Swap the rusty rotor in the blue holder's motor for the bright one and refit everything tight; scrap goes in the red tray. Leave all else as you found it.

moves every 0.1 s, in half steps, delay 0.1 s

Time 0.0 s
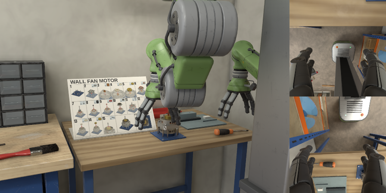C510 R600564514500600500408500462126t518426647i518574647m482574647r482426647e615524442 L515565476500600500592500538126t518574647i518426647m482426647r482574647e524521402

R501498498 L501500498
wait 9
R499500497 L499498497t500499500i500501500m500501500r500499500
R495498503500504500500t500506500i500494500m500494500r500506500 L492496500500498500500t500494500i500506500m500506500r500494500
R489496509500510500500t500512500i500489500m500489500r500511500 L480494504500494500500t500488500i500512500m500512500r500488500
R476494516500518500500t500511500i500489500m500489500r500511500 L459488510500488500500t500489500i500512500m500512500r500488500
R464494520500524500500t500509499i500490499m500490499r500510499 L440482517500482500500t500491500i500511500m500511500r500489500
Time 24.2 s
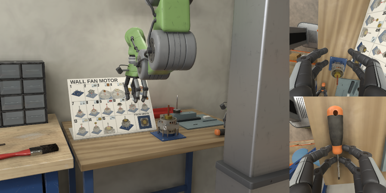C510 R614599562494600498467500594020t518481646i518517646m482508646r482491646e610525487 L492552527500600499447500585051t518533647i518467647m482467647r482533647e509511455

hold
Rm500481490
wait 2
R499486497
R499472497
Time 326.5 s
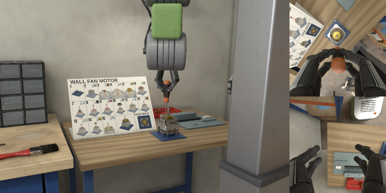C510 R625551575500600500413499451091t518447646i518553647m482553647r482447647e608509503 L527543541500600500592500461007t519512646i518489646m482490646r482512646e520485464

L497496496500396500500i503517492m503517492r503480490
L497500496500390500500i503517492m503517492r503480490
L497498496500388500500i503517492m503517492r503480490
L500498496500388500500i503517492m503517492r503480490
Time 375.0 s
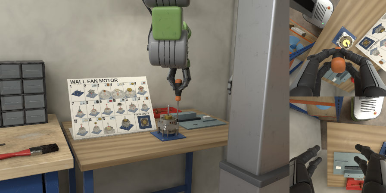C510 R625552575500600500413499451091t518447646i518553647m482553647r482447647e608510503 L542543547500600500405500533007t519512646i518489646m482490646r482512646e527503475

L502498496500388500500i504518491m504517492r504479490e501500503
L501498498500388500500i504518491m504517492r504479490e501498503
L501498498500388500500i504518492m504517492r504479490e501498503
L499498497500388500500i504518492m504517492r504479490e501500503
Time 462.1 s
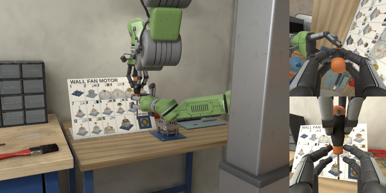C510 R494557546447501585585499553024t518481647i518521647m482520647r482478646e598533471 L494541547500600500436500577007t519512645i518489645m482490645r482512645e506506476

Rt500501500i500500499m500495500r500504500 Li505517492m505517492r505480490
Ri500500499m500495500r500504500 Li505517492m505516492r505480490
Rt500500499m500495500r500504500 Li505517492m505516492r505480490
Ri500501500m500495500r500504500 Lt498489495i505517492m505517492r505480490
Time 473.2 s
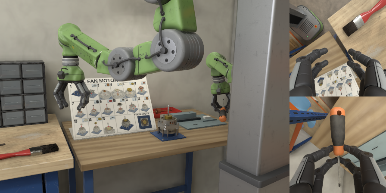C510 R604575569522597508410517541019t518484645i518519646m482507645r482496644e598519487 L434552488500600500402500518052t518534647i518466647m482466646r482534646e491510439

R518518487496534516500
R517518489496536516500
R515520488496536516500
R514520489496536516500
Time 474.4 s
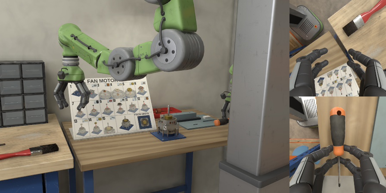C510 R613588563488599494461501592019t518484645i518519645m482507645r482496644e604517492 L435552488500600500402499518052t518534647i518466647m482466646r482534646e491510439

R508504497499512506500
hold
R501498498500502500500
R500500496500502500500
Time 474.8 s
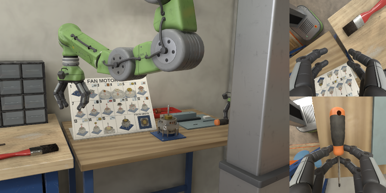C510 R614589563485599494466500594019t518484645i518519645m482507645r482496644e605517492 L435552488499600500402499518052t518534647i518466647m482466646r482534646e491510439

hold
hold
R501508498501500498500
R502522496502500496500
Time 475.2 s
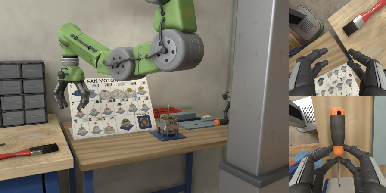C510 R614589563485599495467500594019t518484645i518519645m482507645r482496644e605518492 L435552488499600500402499518052t518534647i518466647m482466646r482534646e491510439

R500540496503500495500
R500548496503500495500
R502540496503500495500
R501524498
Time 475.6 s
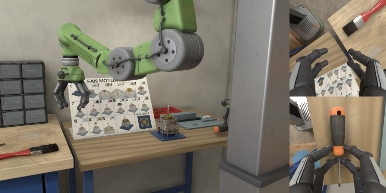C510 R614599563489599496467500594019t518484645i518519645m482507645r482496644e604521491 L435552488499600500402499518052t518534647i518466647m482466646r482534646e491510439

hold
hold
hold
hold
R501500498
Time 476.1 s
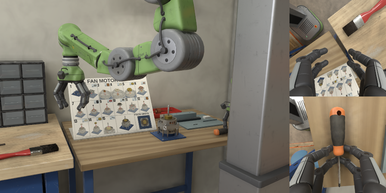C510 R614600563489599497467500594019t518484645i518519645m482506645r482496644e604521491 L435552488499600500402499518052t518534647i518466647m482466646r482534646e491510439

Rt500506498i500490497m500491496r500508496
Rt499500500i500499500m500500501r500501500
Rt500499500i500501500m500501500r500499500
Rt500499500i500502500m500502500r500499500
Rt500499500i500502500m500502500r500498500
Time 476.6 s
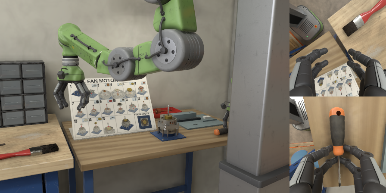C510 R614600563489599497467500594023t518482646i518521646m482508645r482494645e604521491 L434552488500600500402500518052t518534647i518466647m482466646r482534646e491510439

Rt500498500i500502500m500503500r500498500
Rt500490500i500508500m500516501r500484501
Rt500490500i500508500m500522501r500476501
Ri500505500m500524501r500474501
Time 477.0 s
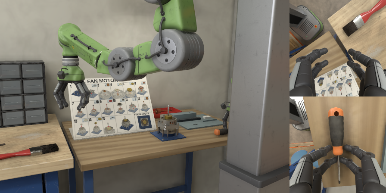C510 R614600563489599497467500594037t518474646i518527646m482518645r482483645e604521491 L434552488500600500402500518052t518534647i518466647m482466646r482534646e491510439

Rt500499500i500501500m500519501r500478501
Ri500498501m500513501r500485501
hold
Ri500499500m500503501r500495501
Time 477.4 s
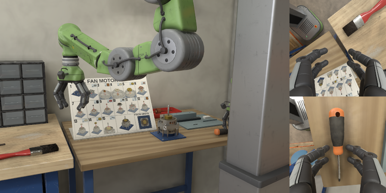C510 R614599563489599497467500594039t518472646i518527647m482536646r482464645e604521491 L434552488500600500402500518052t518534647i518466647m482466646r482534646e491510439

Rm500500501r500498501
Rm500498502r500501502
R500500496m500497501r500502501
R500492496m500495501r500504501
R502476496m500494500r500505501
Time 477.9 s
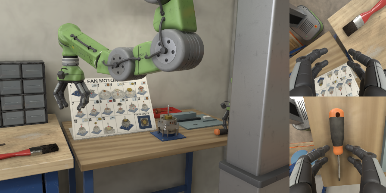C510 R614599563489599497467500594039t518473646i518527646m482533647r482466647e604521491 L434552488500600500402500518052t518534647i518466647m482466646r482534646e491510439

R502454501m500494500r500506500 L501498498
R501444498r500505499
R499452497r500504499
R500470496
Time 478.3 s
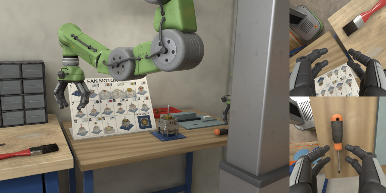C510 R614589563489599497467499594039t518473646i518527646m482528647r482472646e604518490 L434552488499600500402499518052t518534647i518466647m482466646r482534646e491510439

R501486498
hold
hold
hold
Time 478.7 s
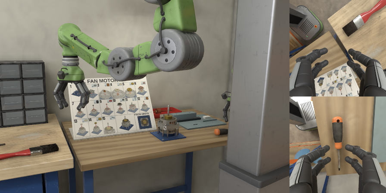C510 R614587563489599497467500594039t518473646i518527646m482528647r482473646e604517490 L434552488500600500402500518052t518534647i518466647m482466646r482534646e491510439

hold
Rt500497502i500504502m500503501r500497502
Rt500484504i500517504m500516503r500484504
Rt500468503i500533503m500533502r500467503
Rt500462500i500539499m500540499r500460499
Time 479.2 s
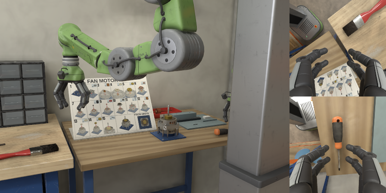C510 R614587563489599496467500594059t518462650i518537650m482537650r482463650e604517490 L434552488499600500402499518052t518534647i518466647m482466646r482534646e491510439

Rt500473497i500531496m500531496r500469496
Rt500484496i500517496
hold
hold
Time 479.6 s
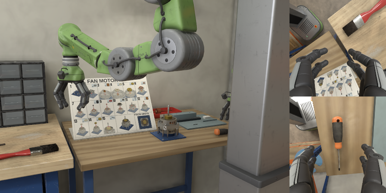C510 R614587563489599496467500594126t518428647i518573647m482573647r482427647e604517490 L434552488499600500402499518052t518534647i518466647m482466646r482534646e491510439

hold
R491500504t501507500i500497500m500497500r500503500
R479500510t501514500i500491500m500491500r500509500
R460502520501498498500t500512500i500488500m500488500r500512500
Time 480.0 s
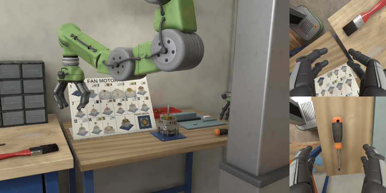C510 R613588563489599496467500594125t518430647i518572647m482571647r482429647e604517491 L435552488499600500402499518052t518534647i518466647m482466646r482534646e491510439

R442504529502496496500t500509500i500489500m500489500r500511500
R425504538501494494500t500505500i500489500m500489500r500511500
R414504546503494495500t500504500i500489500m500489500r500511500
R408506547503494495500t500504500i500489500m500489500r500511500
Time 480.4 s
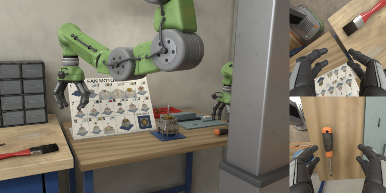C510 R599589571493600497464501593098t519443647i518557647m482557647r482443647e600517497 L435552488499600500402499518052t518534647i518466647m482466646r482534646e491510439

R408506547505494496500t500506500i500489500m500489499r500511500
R408504547505494496500t500507500i500489495m500489494r500511495
R409504546505496496500t500508500i500489491m500488490r500511491
R421502540505496496500t500508498i500488485m500487485r500512485
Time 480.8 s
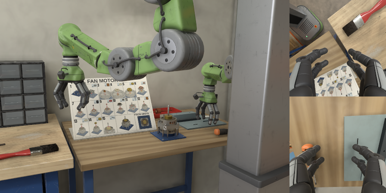C510 R580590581497600498460500592076t519450647i518542644m482542643r482458644e592515509 L434552488499600500402499518052t518534647i518466647m482466646r482534646e491510439

R433502533502496496500t500509495i500489488m500489489r500511488
R454502524501496498500t500509492i500490493m500490494r500510493
R473500513t500509488i500490497m500490498r500510497
R489498503t500511488i500489499m500488499r500511499
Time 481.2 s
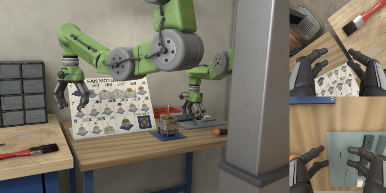C510 R567591588501600499457501590050t519462640i518528631m482528631r482472631e587512516 L434552488500600500402500518052t518534647i518466647m482466646r482534646e491510439

R498498499502500501500t500509493i500488500m500489500r500512500
Rt500507497i500495500m500495500r500505500
Rt500506499i500495500m500496500r500505500
Rt500505500
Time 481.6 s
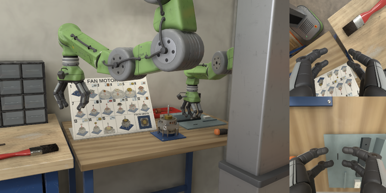C510 R566591589500600500457500590029t519473631i518517631m482517631r482483631e587512516 L435552488499600500402499518052t518534647i518466647m482466646r482534646e491510439

Rt500507500r500502500
Rt500507500
Rt500506500
Rt500501500i500499500m500499500r500501500
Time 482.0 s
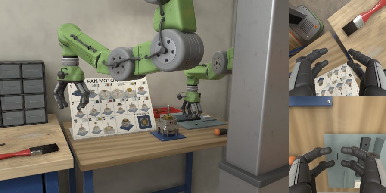C510 R566591589500600500457500590018t519481631i518515631m482515630r482485631e587512516 L434552488500600500402500518052t518534647i518466647m482466646r482534646e491510439

Rt500502498i500495498m500495498r500505498
Rt500502500i500501500m500500501r500500499
Ri500501500m500501500r500499500
hold
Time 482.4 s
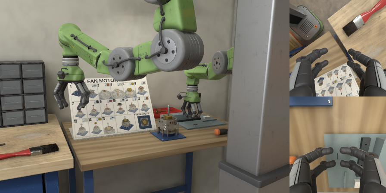C510 R566591589500600500457500590013t519484630i518513630m482513630r482487630e587512516 L434552488500600500402499518052t518534647i518466647m482466646r482534646e491510439

hold
hold
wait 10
R501512498
R503528499500502500500e500514504
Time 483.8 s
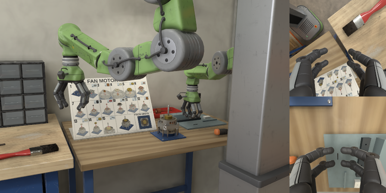C510 R566592589500600500457500590014t519485631i518514630m482515630r482485630e587512516 L434552488500600500402499518052t518534647i518466647m482466646r482534646e491510439

R505542498
R505548498500502500500
R503536499
R502520496
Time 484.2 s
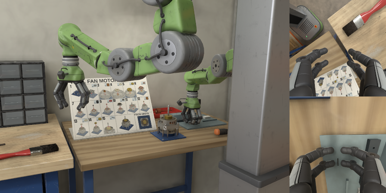C510 R567601589500600499458501591014t519485631i518514630m482515630r482485630e586516518 L434552488500600500402499518052t518534647i518466647m482466646r482534646e491510439

R501506498
hold
hold
hold
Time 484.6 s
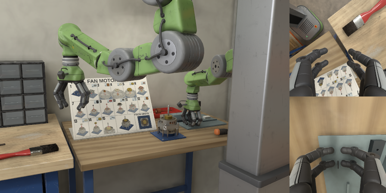C510 R567602589500600500458500591014t519485630i518514630m482515630r482485630e586516518 L434552488500600500402499518052t518534647i518466647m482466646r482534646e491510439

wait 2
Rt500505500i500496500m500496500r500505500
hold
Ri500496500m500496500
Rt500503500i500496500m500496500r500505500
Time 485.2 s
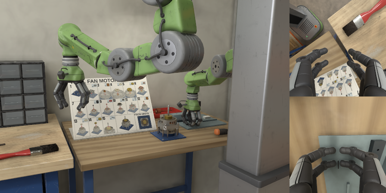C510 R567602589500600500458500591005t519490630i518511630m482511630r482490630e586516518 L434552488500600500402500518052t518534647i518466647m482466646r482534646e491510439

Rt500503501i500496501m500496501
Rt500503500i500496500m500496500r500504500
Rt500504500i500495500m500495500r500504500
Rt500500499i500499499m500499499r500501499
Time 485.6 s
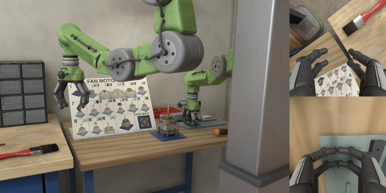C510 R567602589500600500458500591000t519493631i518507630m482507631r482493631e586516518 L434552488500600500402500518052t518534647i518466647m482466646r482534646e491510439

Rt500502498i500496497m500496497r500504497
Rt500504497i500493496m500493496r500507496
Rm500493496r500507496
hold
Rt500503498
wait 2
R501496498
R501492498t500502499i500497498m500495498r500505498
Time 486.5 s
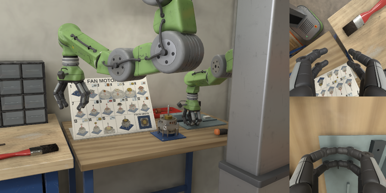C510 R567602589500600500458500591000t519494630i518505630m482507630r482493630e586516518 L434552488500600500402500518052t518534647i518466647m482466646r482534646e491510439

R501486498t500500499i500499500m500497499r500503499
R501480498
R501472498t500500499i500499499
R501466498t500501500
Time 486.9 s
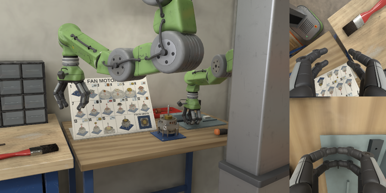C510 R567599589500600500458500591000t519492630i518506630m482507631r482493631e587515517 L434552488500600500402500518052t518534647i518466647m482466646r482534646e491510439

R501446498
R501424498
R501406498i500498499
R499394497
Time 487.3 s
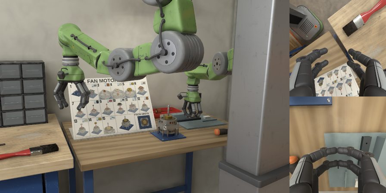C510 R567586589500600500458500591000t519492630i518506630m482507631r482493631e587511515 L434552488500600500402500518052t518534647i518466647m482466646r482534646e491510439

R491390491
R479398480
R456428459500502500500r500503498
R433460439
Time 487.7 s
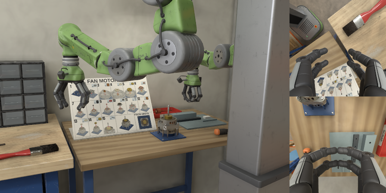C510 R563564586500600501459499591000t519492630i518506630m482507631r482493631e586503511 L434552488500600500402500518052t518534647i518466647m482466646r482534646e491510439

R421482426498502499500
R418494424e478500464
R416500423497502501500e479504467
R417500426e477508470
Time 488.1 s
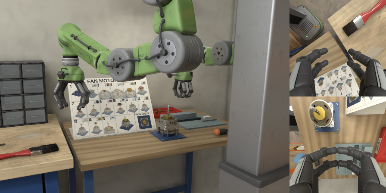C510 R546561571501600501460500592000t519492630i518506630m482507631r482493631e582503501 L434552488500600500402500518052t518534647i518466647m482466646r482534646e491510439

R417500426499502502500e478510473
R419502425e477506475
R422512429e477504479
R428526434499502502500e474510485 Le499498502
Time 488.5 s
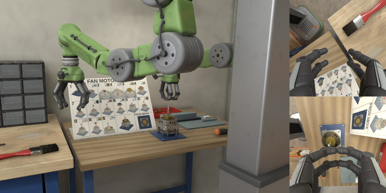C510 R528562555500600501461499592000t519492630i518506630m482507631r482493631e577504495 L434552488500600500402500518052t518534647i518466647m482466646r482534646e491510439

R450548452
R475562474
R491554491
R499534497
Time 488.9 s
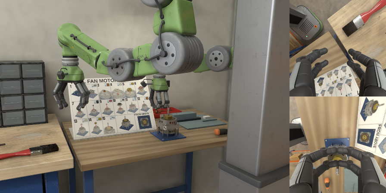C510 R519573547500600500462500592000t519492630i518506630m482507631r482493631e575509494 L434552488500600500402500518052t518534647i518466647m482466646r482534646e491510439

R503514499
R505504498500500500500
R503498499
hold
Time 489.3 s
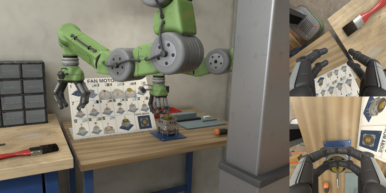C510 R519576547500600500462500592000t519492630i518506630m482507631r482493631e575510494 L434552488500600500402500518052t518534647i518466647m482466646r482534646e491510439

hold
R503500499500498500500
R505500498500496500500
R508500497500496500500
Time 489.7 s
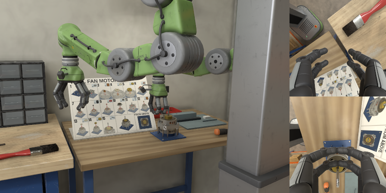C510 R519576547500600500461500592000t519492630i518506630m482507631r482493631e575510494 L434552488500600500402500518052t518534647i518466647m482466646r482534646e491510439

R511500497500494500500
R511502497500494500500
R510502498500494500500
R509500500
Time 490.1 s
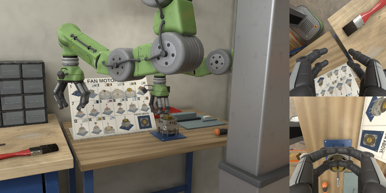C510 R520576546500600500457500590000t519492630i518506630m482507631r482493631e576510493 L434552488500600500402500518052t518534647i518466647m482466646r482534646e491510439

R508498502
R508498502
hold
R504500500
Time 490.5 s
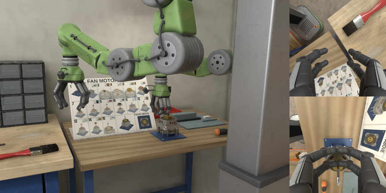C510 R522576547500600500456500590000t519492630i518506630m482507631r482493631e577510493 L434552488500600500402500518052t518534647i518466647m482466646r482534646e491510439

hold
hold
R503498499
hold
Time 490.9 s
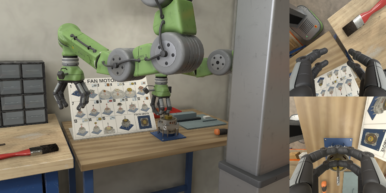C510 R522576547500600500456500590000t519492630i518506630m482507631r482493631e577510493 L434552488500600500402500518052t518534647i518466647m482466646r482534646e491510439

R504498500
R506498501
R508498502
R510498503
